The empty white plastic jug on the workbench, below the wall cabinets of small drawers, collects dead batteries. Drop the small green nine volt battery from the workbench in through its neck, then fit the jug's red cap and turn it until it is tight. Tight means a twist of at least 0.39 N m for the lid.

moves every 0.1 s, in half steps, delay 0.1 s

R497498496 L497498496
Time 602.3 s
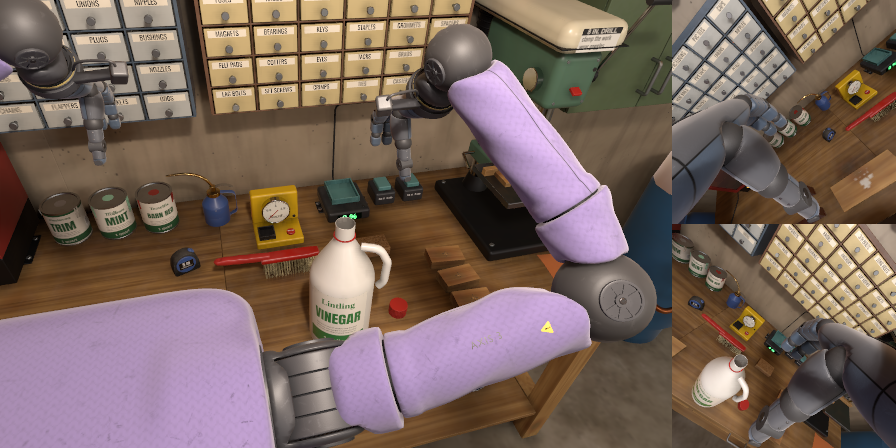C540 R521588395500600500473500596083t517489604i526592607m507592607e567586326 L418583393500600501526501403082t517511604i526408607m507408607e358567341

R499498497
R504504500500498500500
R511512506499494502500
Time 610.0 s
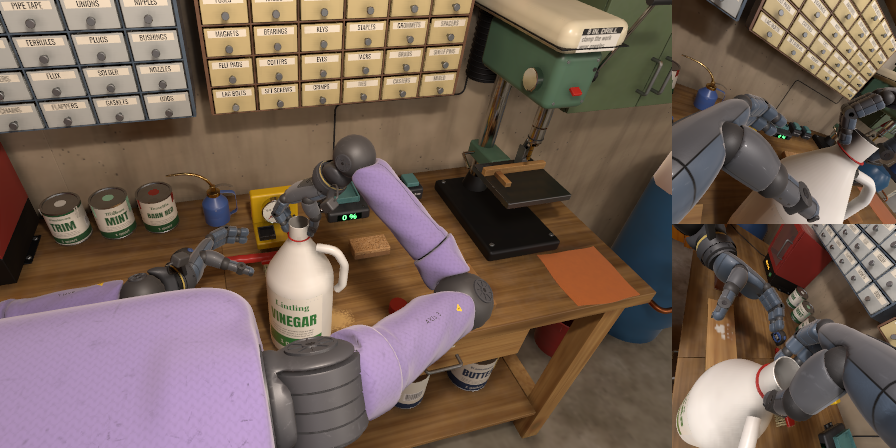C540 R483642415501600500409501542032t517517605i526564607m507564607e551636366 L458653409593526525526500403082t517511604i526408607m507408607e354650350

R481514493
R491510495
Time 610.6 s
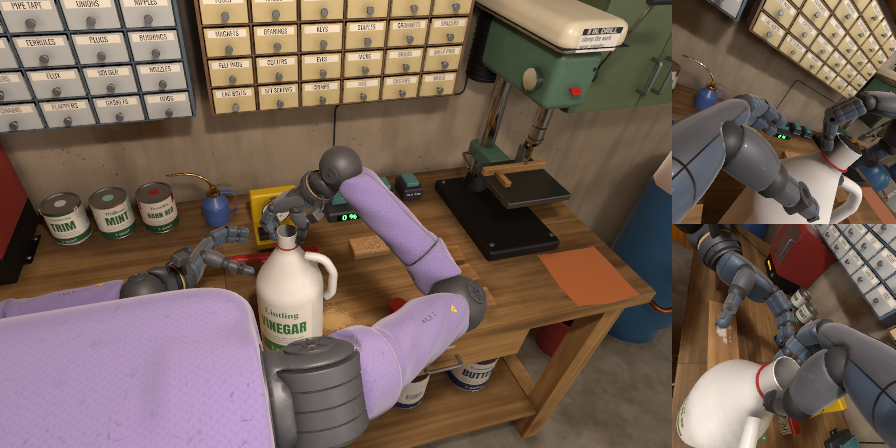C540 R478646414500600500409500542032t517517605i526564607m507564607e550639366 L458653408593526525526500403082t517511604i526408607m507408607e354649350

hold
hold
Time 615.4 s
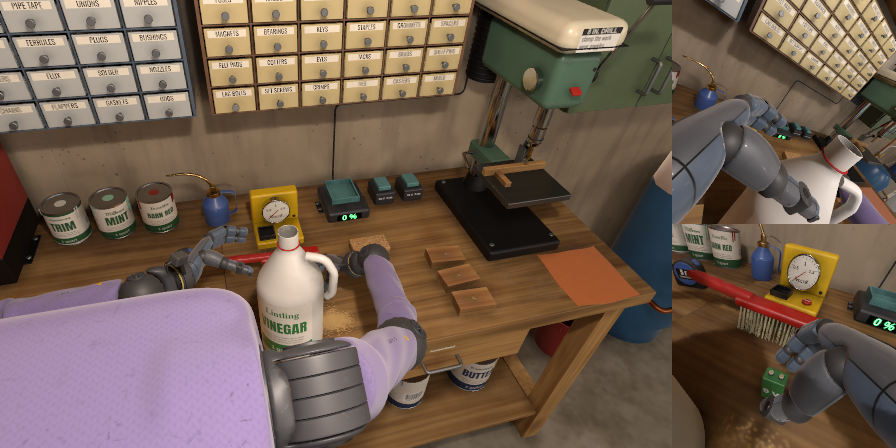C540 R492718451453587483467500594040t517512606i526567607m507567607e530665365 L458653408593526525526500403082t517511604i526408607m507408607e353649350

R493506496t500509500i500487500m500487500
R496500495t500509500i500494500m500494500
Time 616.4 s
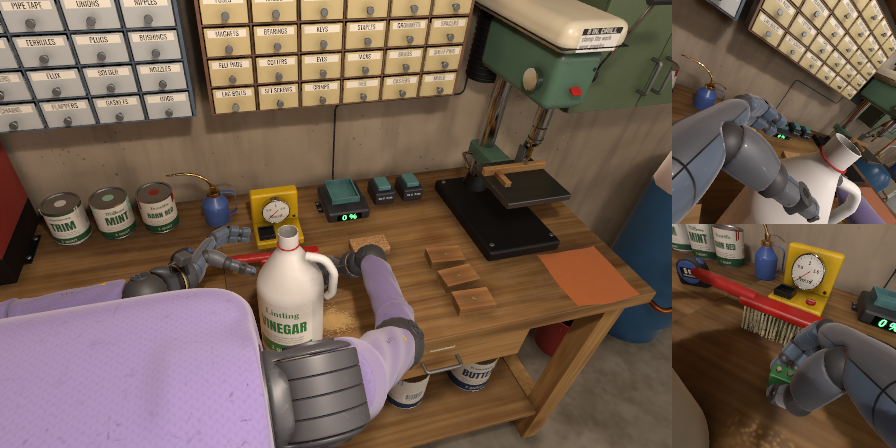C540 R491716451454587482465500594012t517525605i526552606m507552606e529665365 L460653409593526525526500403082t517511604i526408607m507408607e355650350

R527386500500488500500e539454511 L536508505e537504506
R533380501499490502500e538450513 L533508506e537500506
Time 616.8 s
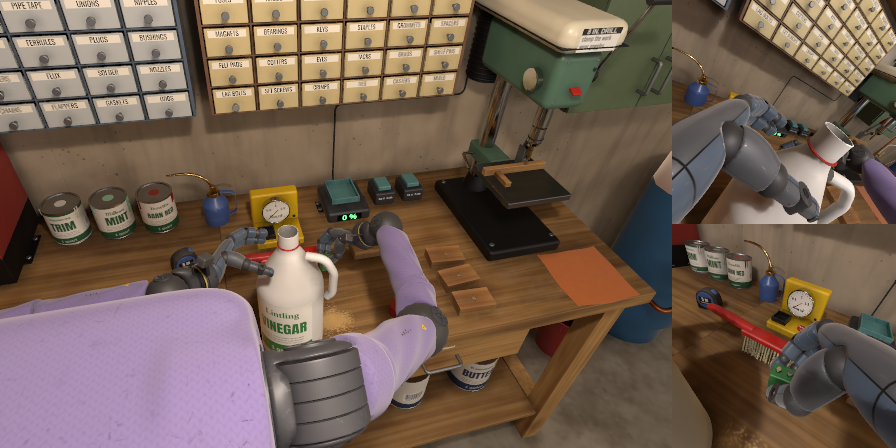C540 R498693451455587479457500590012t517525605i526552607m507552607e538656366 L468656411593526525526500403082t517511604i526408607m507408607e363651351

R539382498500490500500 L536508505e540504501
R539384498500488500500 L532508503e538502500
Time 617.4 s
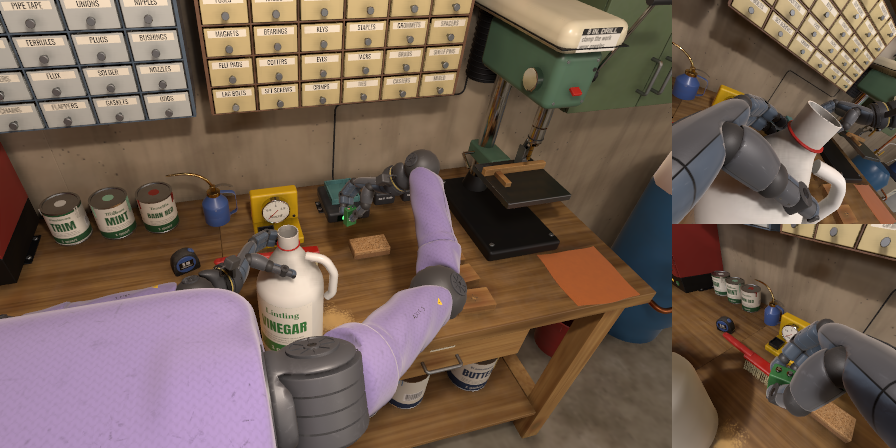C540 R511656451458586473446500584012t517525605i526552607m507552607e543640372 L478659413593526525526500403082t517511604i526408607m507408607e374652351

R520386483501486498500
R494394463500484500500
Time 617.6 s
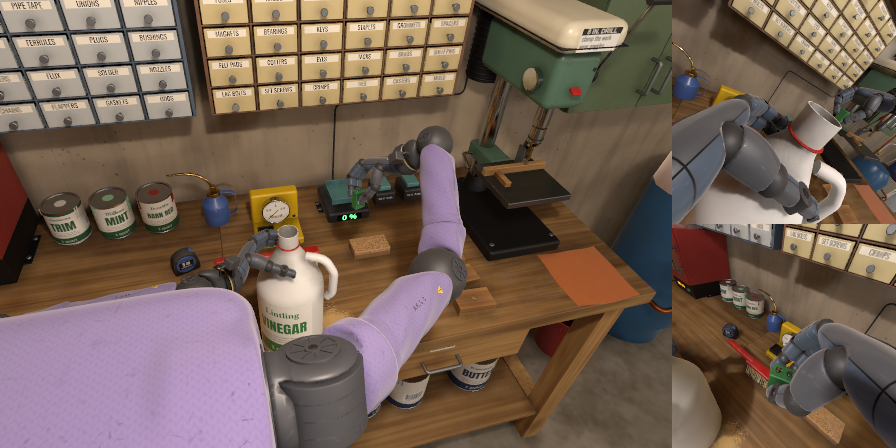C540 R515643450459587471442500582012t517525605i526552607m507552607e542633375 L477659413593526525526500403082t517511604i526408607m507408607e374652351

R464410443500482500500 L499496497
R436444428500484500500
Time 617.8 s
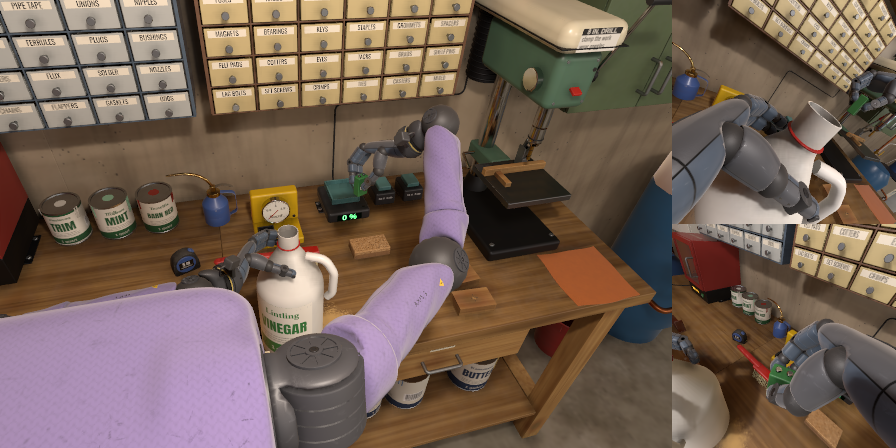C540 R513633446461587469437500578012t517525605i526552607m507552607e542628377 L477659413593526525526500403082t517511604i526408607m507408607e374652351

R417476421500486500500
R407498418499486502500e522530475
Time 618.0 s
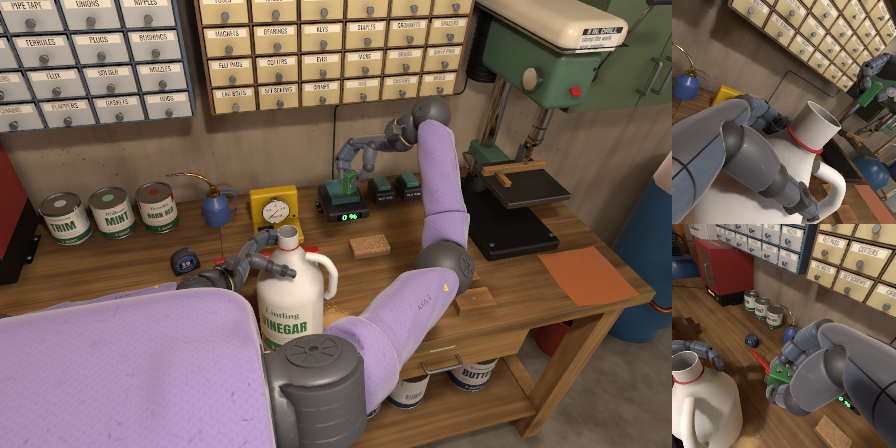C540 R506628438464587467433500574012t517525605i526552607m507552607e544629375 L478659413593526525526500403082t517511604i526408607m507408607e374652351

R404504419499488502500e515528479
R407508423499490502500e507526486
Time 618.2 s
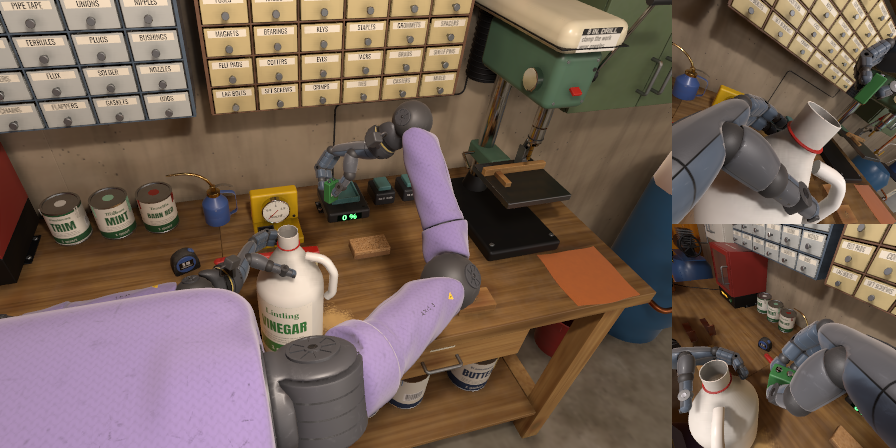C540 R496629429466587465429500570012t517525605i526552607m507552607e546632372 L478659413593526525526500403082t517511604i526408607m507408607e374652351

R413506428499490502500
R434506445499492502500
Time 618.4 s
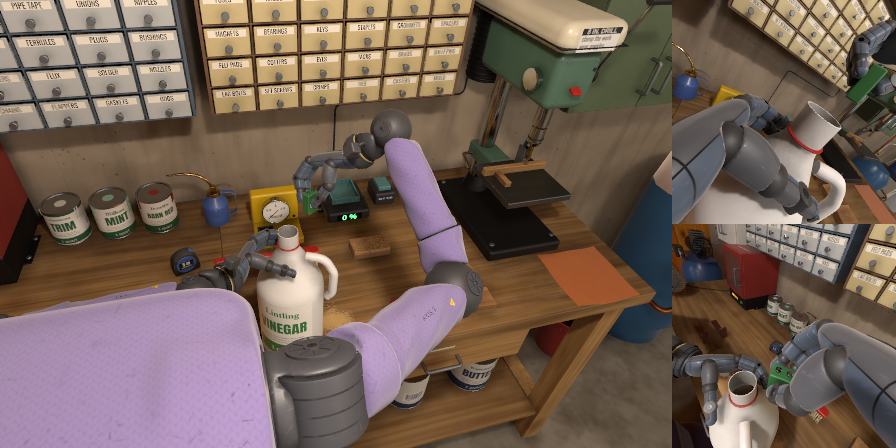C540 R486630421467587464426500568012t517525605i526552607m507552607e548635370 L478659413593526525526500403082t517511604i526408607m507408607e374652351

R456502464499494502500
R477500479
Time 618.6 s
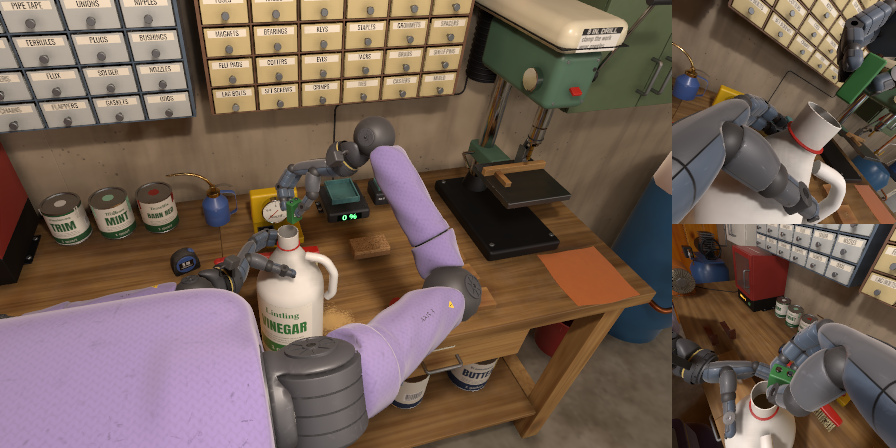C540 R480631416467587462425500566012t517525605i526552607m507552607e547637369 L477659413593526525526500403082t517511604i526408607m507408607e374652351

R491498491
hold
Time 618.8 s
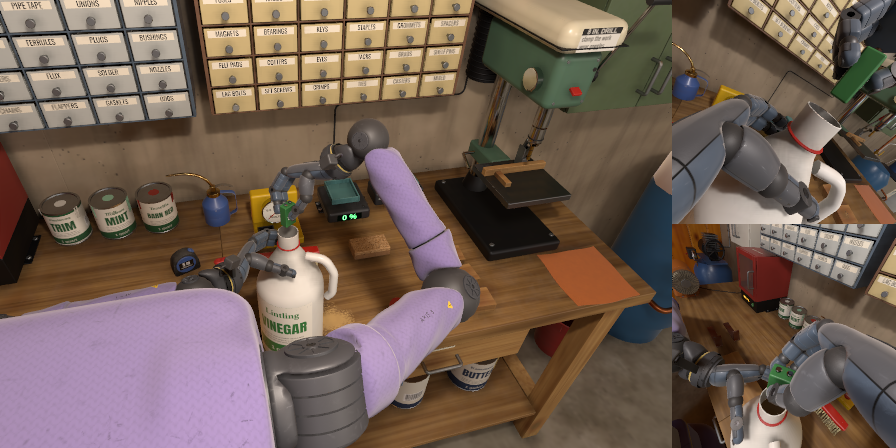C540 R478631415468587462424500565012t517525605i526552607m507552607e547637369 L478659413593526525526500403082t517511604i526408607m507408607e374652351

hold
R497500494510500494500
R496502491520498488500
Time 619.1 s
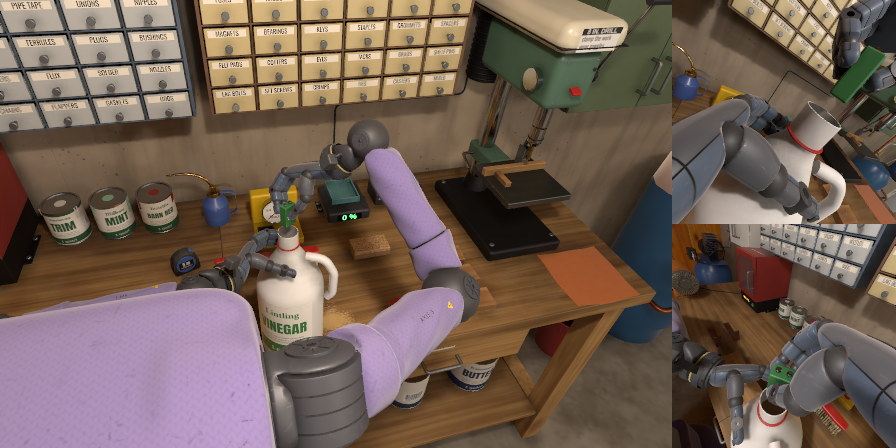C540 R478631415467587462424500565012t517525605i526552607m507552607e547637369 L478659413593526525526500403082t517511604i526408607m507408607e374652351

R494504490523498485500
R494504490523500485500
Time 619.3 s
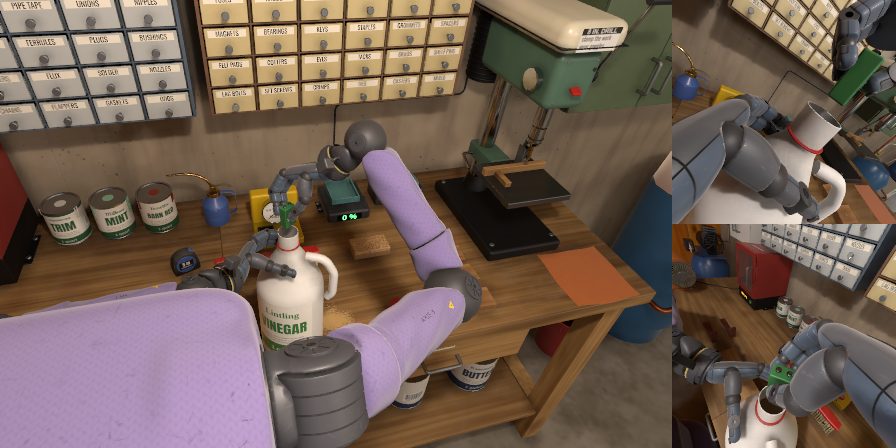C540 R478632414472590468424499565012t517525605i526552607m507552607e548637369 L478659413593526525526500403082t517511604i526408607m507408607e374652351

R494504490521500486500
R496504491517500489500
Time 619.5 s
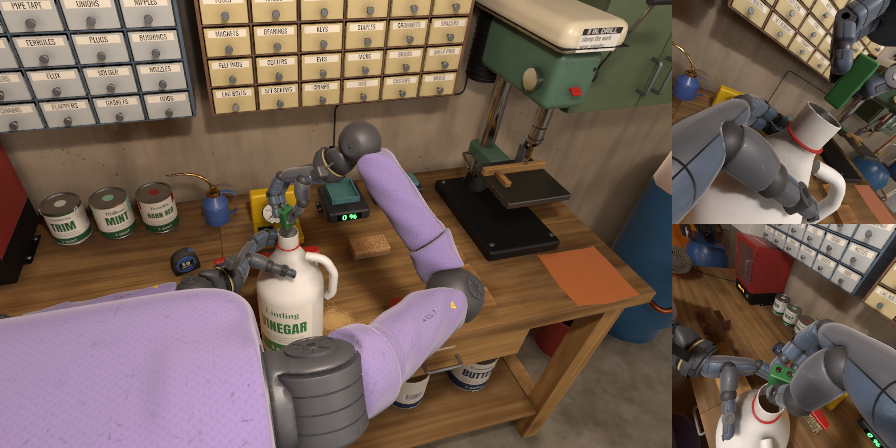C540 R478633414477594476424498564012t517525605i526552607m507552607e549636368 L478659413593526525526500403082t517511604i526408607m507408607e374652351

R497504494510500494500
R497506496504500497500
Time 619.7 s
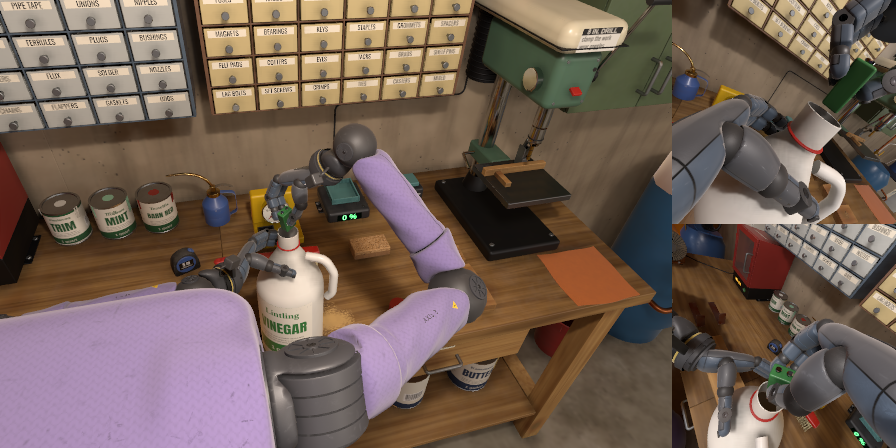C540 R478633413481597482423497564012t517525605i526552607m507552607e549636368 L478659413593526525526500403082t517511604i526408607m507408607e374652351

R497506496
R498504495
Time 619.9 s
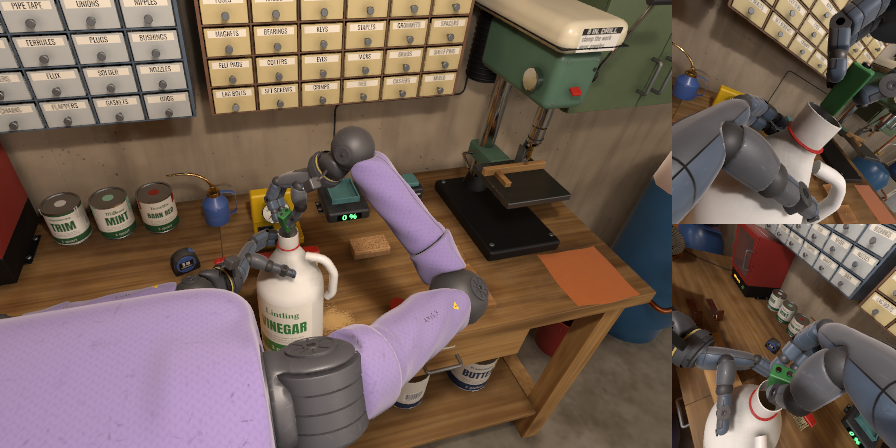C540 R478634413482597484423497564012t517525605i526552607m507552607e550636367 L478659413593526525526500403082t517511604i526408607m507408607e374652351

R496500491
R494498490499500502500
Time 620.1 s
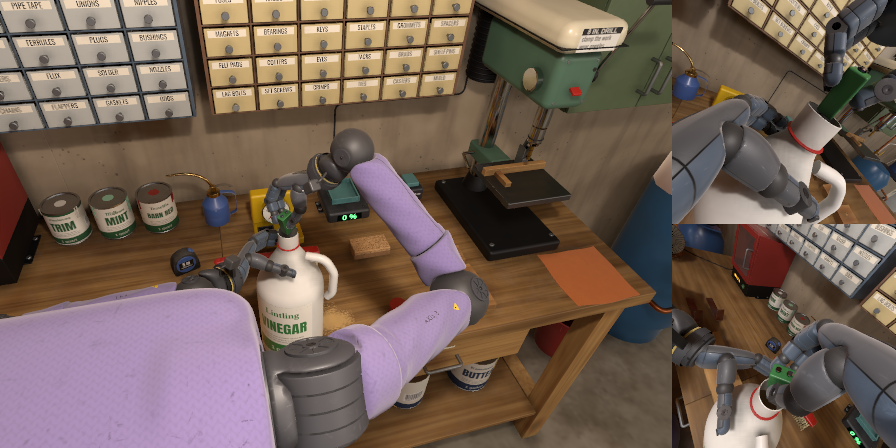C540 R477635413482597484423497564012t517525605i526552607m507552607e550636367 L478659413593526525526500403082t517511604i526408607m507408607e374652351

R497498496491500509500
R503500504480500517500
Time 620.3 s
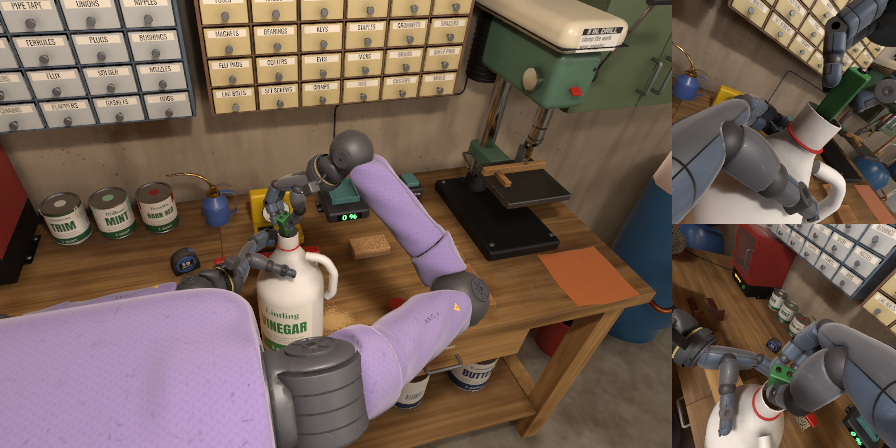C540 R477635412482597483423496564012t517525605i526552607m507552607e550636367 L478659413593526525526500403082t517511604i526408607m507408607e374652351

R505504507477500518500
R506506505480500517500
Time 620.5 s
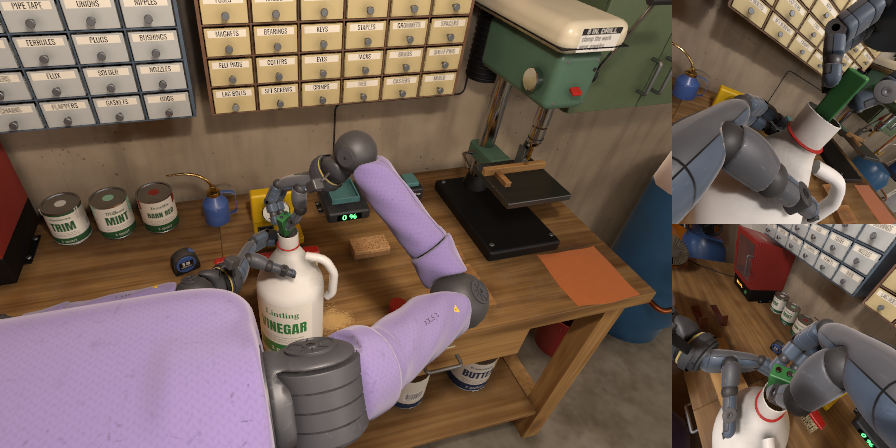C540 R477636413476594477424497564012t517525605i526552607m507552607e550638367 L478659413593526525526500403082t517511604i526408607m507408607e374652351

R505506503487500511500
R502504501495500506500
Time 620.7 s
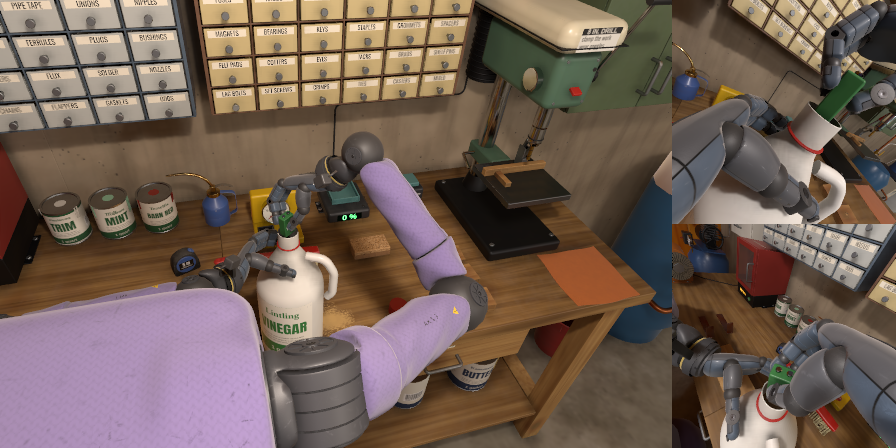C540 R478637414470590469424497565012t517525605i526552607m507552607e550639366 L478659413593526525526500403082t517511604i526408607m507408607e374652351

R500500500496500503500
R499498497
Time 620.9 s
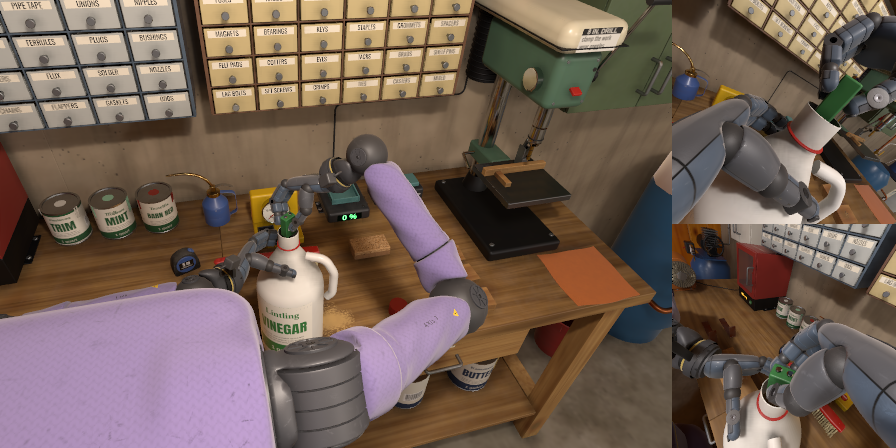C540 R478637414468589467424496565012t517525605i526552607m507552607e550640366 L478659413593526525526500403082t517511604i526408607m507408607e374652351

hold
hold
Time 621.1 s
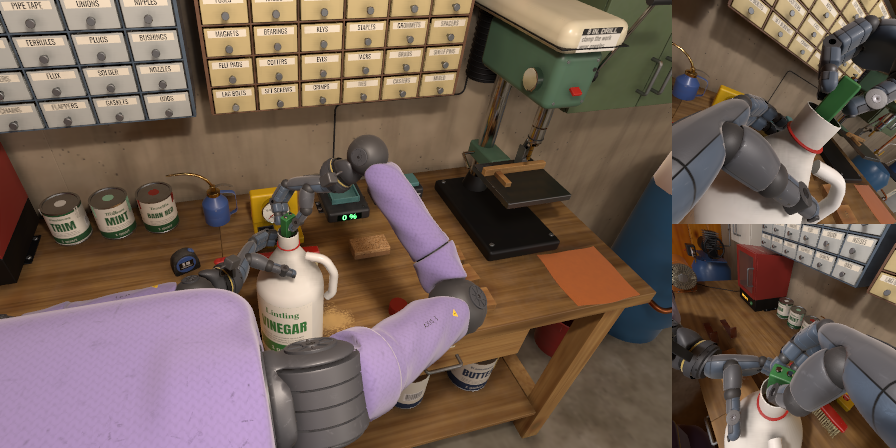C540 R478637414467588466424497565012t517525605i526552607m507552607e550640366 L478659413593526525526500403082t517511604i526408607m507408607e374652351

Rt501508498i500494498m500497499 L501498498t500489501i500512500m500512500
R499494497t501500500i500499500m500499500 L503500499503502499500
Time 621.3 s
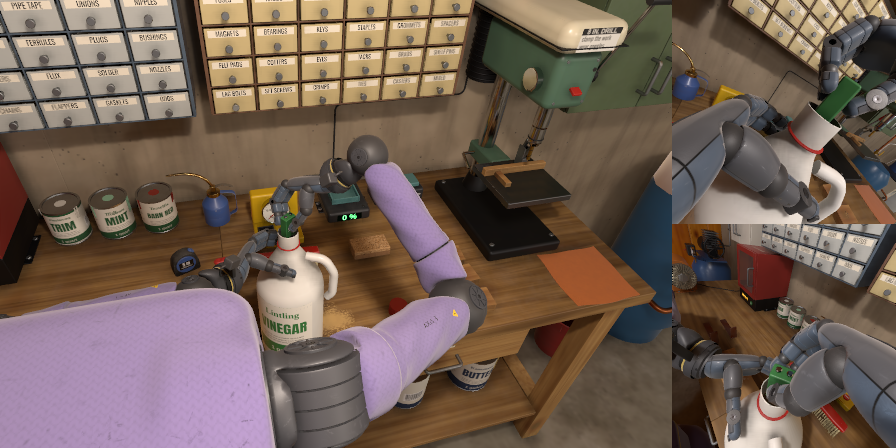C540 R478637414467588466424497565012t517525605i526552607m507552607e550640366 L478659413593526525526500403082t517510604i526409607m507409607e374652351

R499488497t500498500i500502500m500502500 Lt500487501i500511500m500511500
R501482498t500496500i500504500m500504500 L500498496500500500500t500490500i500511500m500496500
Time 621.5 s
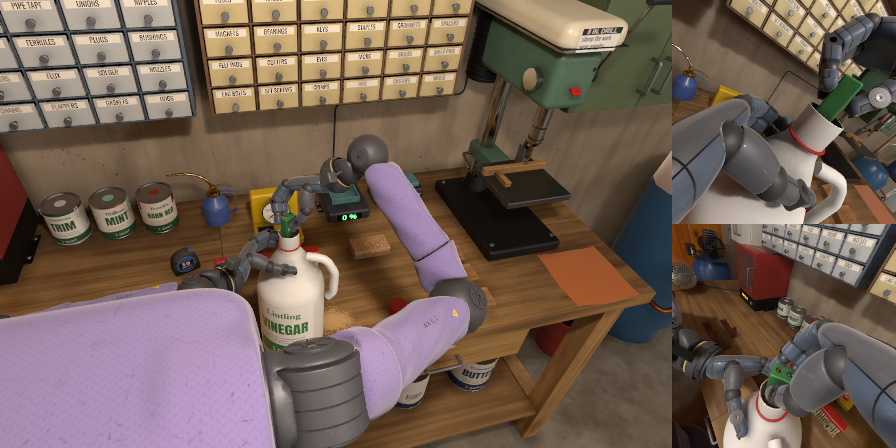C540 R479637414467588466424497565014t517523605i526552607m507552607e550640366 L478659413594525525525501403068t517501606i526418607m507418607e374652351

R516474504505500496500t500491500i500513500m500513500 Lt500493501i500503500m500501500
R539470511509498491500t500478500i500524499m500521500 Lt500483501i500511500m500505500
